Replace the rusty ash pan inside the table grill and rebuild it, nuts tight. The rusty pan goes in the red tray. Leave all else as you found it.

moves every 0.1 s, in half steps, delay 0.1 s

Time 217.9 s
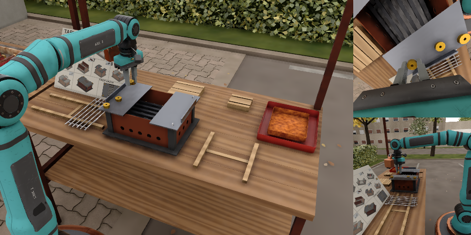C536 R458656524500600500436500423025

R656496468500408500500
R663498466499404498500
R665498465499402498500
R667500465499402498500
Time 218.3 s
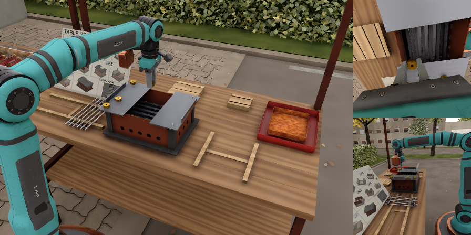C536 R482656519499600501480500402025

R663498467500404498500
R652500469500410498500
R633502472500422498500
R597514478499442498500
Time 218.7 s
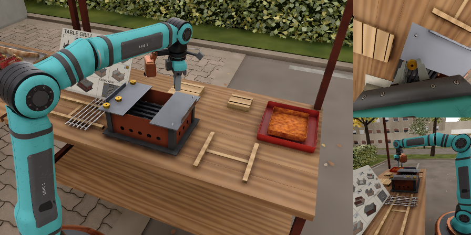C536 R507656514499600501532501405025

R562524485499464497500
R530524493499482497500
hold
hold
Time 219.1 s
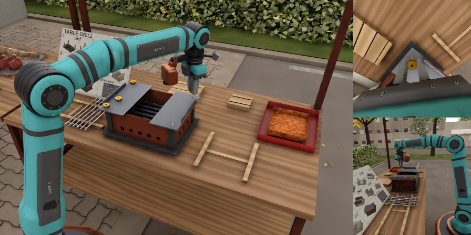C536 R518660512499600500551500414025

hold
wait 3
R496496500
hold
hold
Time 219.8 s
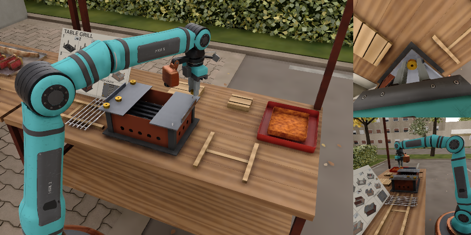C536 R518660512500600500551500414025

R497498501
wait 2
R497506501
R497514501
R497524501
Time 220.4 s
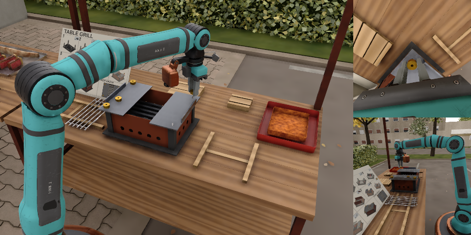C536 R518661513500600500551500414025

R498526499
R498518499
hold
hold
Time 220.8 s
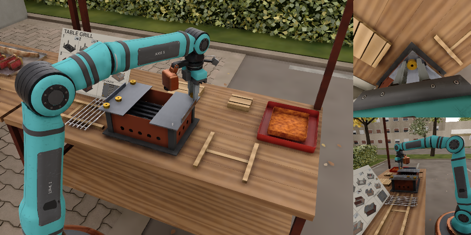C536 R518664512500600500551500414025

R498502499500546500500
R498502499500592500500
R498502499500632500500
R498502499500648500500
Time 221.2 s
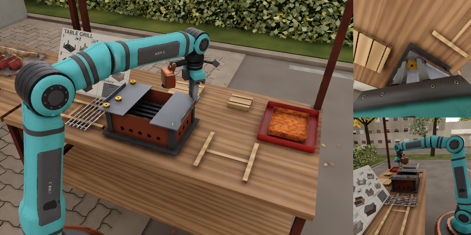C536 R518664513500600500517500401025

R498502500500652500500
R498502500500654500500
R498502500500654500500
R498502501500654500500
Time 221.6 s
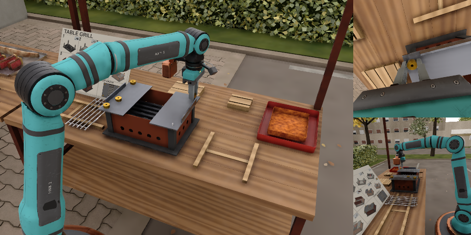C536 R518664513500600500439500421025

R500502500500654500500
R498502499500654500500
R498502499500654500500
R498502499500654500500
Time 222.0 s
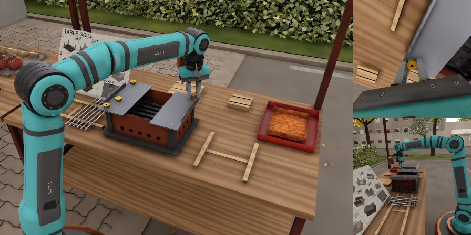C536 R518664513500600500400500492025

R498502500500654500500
R498502500500654500500
R498502501500654500500
R497502499500654500500
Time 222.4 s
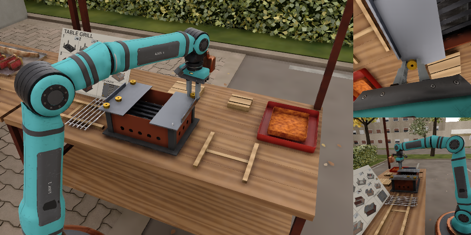C536 R518664513500600500427500569025

R499502499500654500500
R498502499500654500500
R498502499500654500500
R498502500500656500500
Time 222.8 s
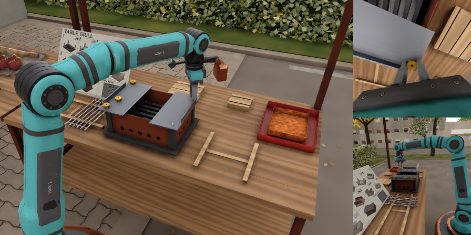C536 R518664513500600500502500600025

R498502500500656500500
R498500500500654500500
R498500501500654500500
R497500500500654500500
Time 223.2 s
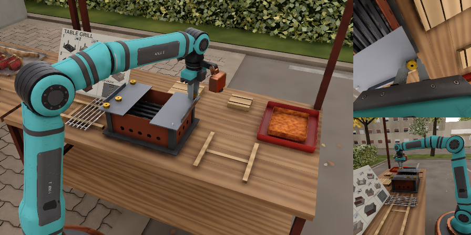C536 R518664512500600500576500565025

R497500500500654500500
R498500499500654500500
R498500499500654500500
R498500500500646500500
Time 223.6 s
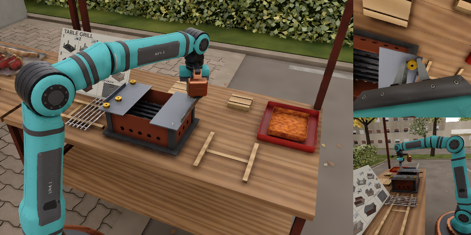C536 R518664512500600500599500487025

R498500500500608500500
R498500501500562500510
R498500501500526500509
hold
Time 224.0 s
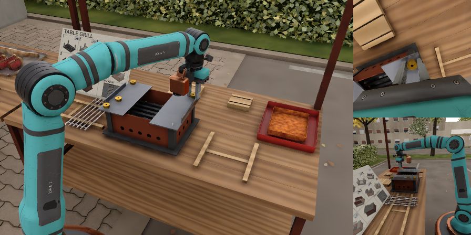C536 R518665513500600500582500443034

R499498498
R498498497500492500500
R499498498500454500500
R499498498500410500500
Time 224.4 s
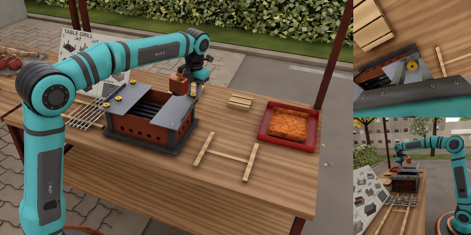C536 R518665513500600500585500447034

R497496499500374500500
R497496499500358500500
R498496499500352500500
R498498498500352500500
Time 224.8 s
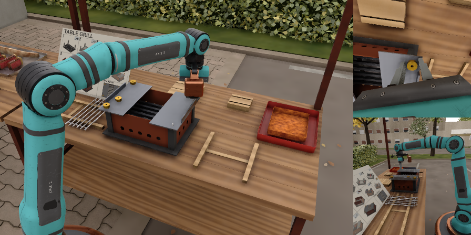C536 R518665513499600499599501515034

R498498500502350500500
R498498499503352499500
R498498499501350498500
R499498499501352499500
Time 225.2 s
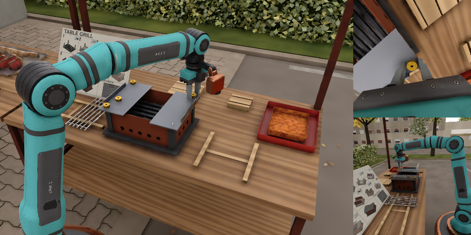C536 R518665513500600500557500582034

R499496498500350500500
R497496499500352500500
R498496498500352500500
R498498500502352500500
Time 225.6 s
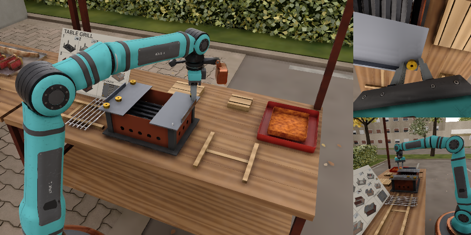C536 R518665513500600499479501598034

R498498500502350500500
R498498499500350500500
R498498499500350500500
R499496499500352500500
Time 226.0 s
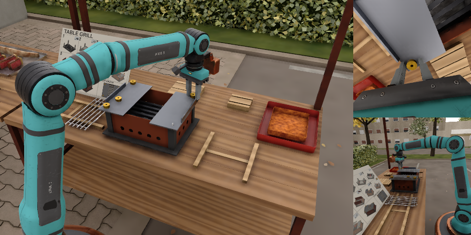C536 R518665513500600500414500551034

R499496498500352500500
R499496498502352499500
R498498498502350500500
R498498498500350502500
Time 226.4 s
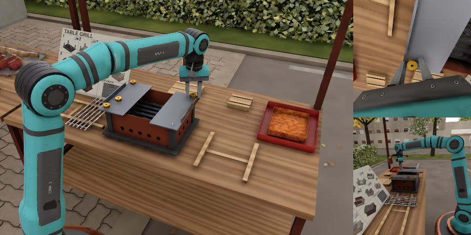C536 R518665513501600500404501473034

R498498499499356502500
R498498499499392502500
R498498499500436500466
hold
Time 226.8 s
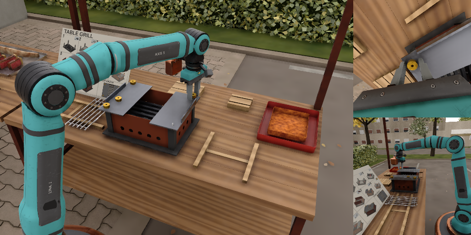C536 R518665513500600500441500420034

hold
hold
R498498501500506500500
R498498501500542500500
R498498501500586500500
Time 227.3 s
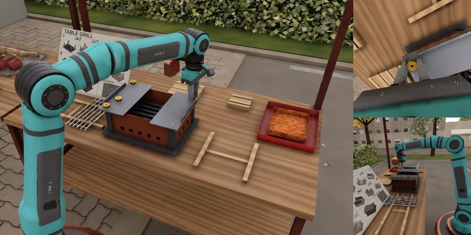C536 R518665513500600500442500418025

R498498501500624500500
R499498499500642500500
R498498499500648500500
R498498499500650500500
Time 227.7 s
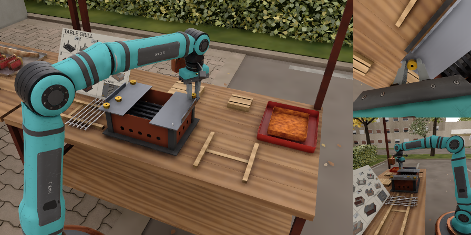C536 R518665513500600500405500468025

R498498500500650500500
R498498500500650500500
R498498500500650500500
R498498501500650500500
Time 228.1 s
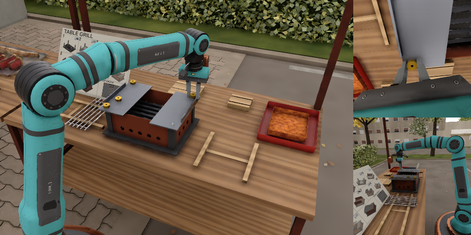C536 R518665513500600500412500548025

R498498501500648500500
R499498499500648500500
R498498499500648500500
R498498499500650500500
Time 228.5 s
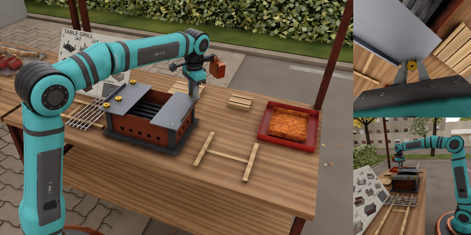C536 R518665513500600500474500597025

R498498500500650500500
R498498500500650500500
R498498501500648500500
R498498501500648500500
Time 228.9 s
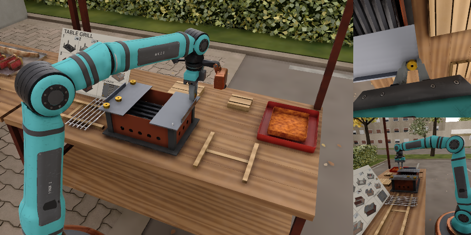C536 R518665513500600500553500585025

R497498500500648500500
R498498499500650500500
R498498499500650500500
R498498499500650500500
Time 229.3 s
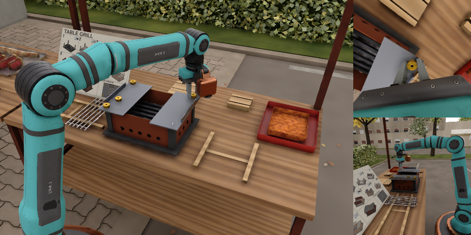C536 R518665513500600500598500520025

R498498500500646500500
R498498500500612500500
R498496501500568500500
hold
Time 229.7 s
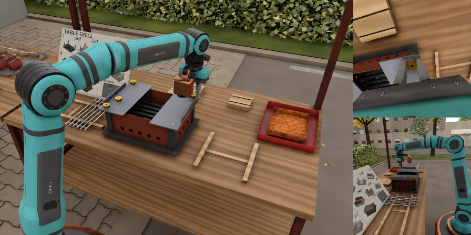C536 R518665513500600500586500449025

hold
hold
hold
R497496500500498500510
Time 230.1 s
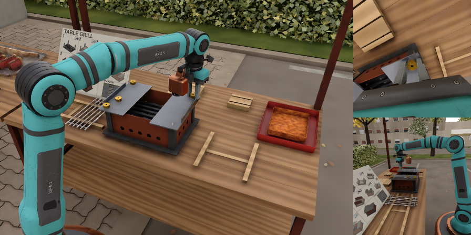C536 R518665513500600500582500442025

R497496500500498500509
hold
R499498498
R499498498500484500500
R499498498500442500500
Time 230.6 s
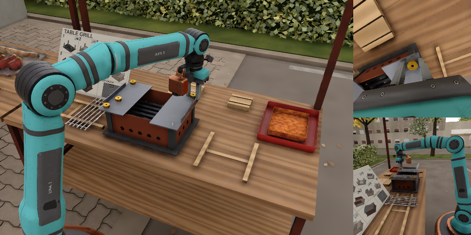C536 R518665513500600500582500443034

R499498498500398500500
R499498498500368500500
R497498499500356500500
R498498500500352500500
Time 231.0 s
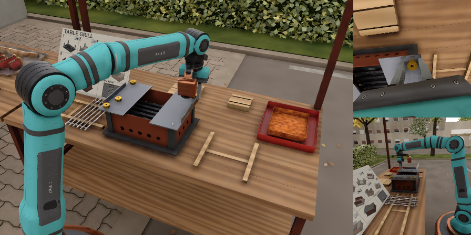C536 R518665513499600500600501491034

R498496500500350500500
R498496500500350498500
R498496499501350498500
R498498499501352498500
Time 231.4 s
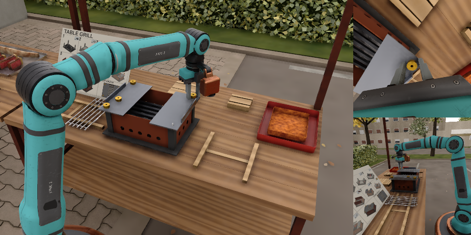C536 R518665513500600499575501566034

R499498499500352500500
R499498498500352500500
R497498499500350500500
R498496498502350500500
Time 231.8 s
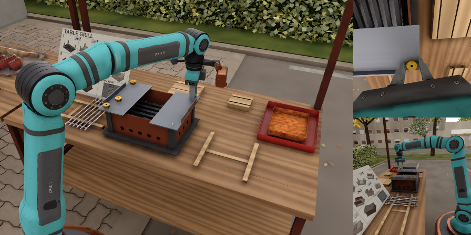C536 R518665513500600499503501600034

R498496498502350500500
R498496499502352501500
R498498499500352500500
R498498499500352500500
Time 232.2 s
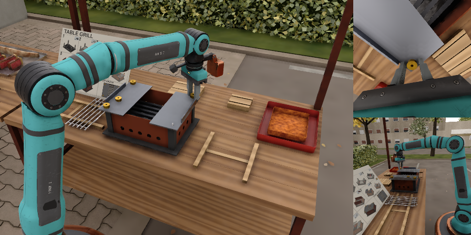C536 R518665513500600500429500570034

R499498498500350500500
R499498498500350500500
R498498499500350500500
R498498500500352500500
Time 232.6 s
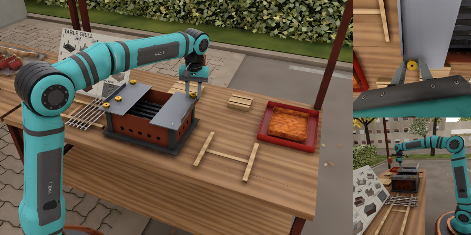C536 R518665513500600500400500496034

R498496500500352500500
R498496499499366502500
R498498499499406502500
R499498499500448500466
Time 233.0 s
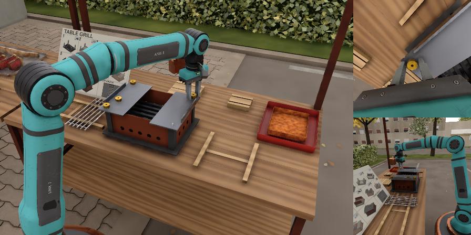C536 R518665513500600500432500427034

hold
hold
R500498500500500500500
R500498500500514500500
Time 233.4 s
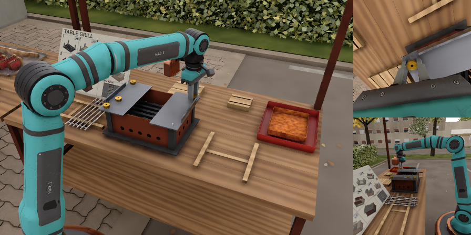C536 R518665513500600500443500418025

R500498500500556500500
R500498500500600500500
R499498498500632500500
R499498499500644500500
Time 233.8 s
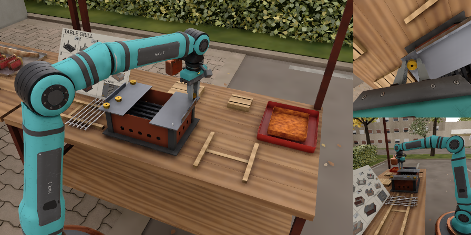C536 R518665513500600500421500439025

R498498499500648500500
R498498499500650500500
R498498500500650500500
R498498500500650500500
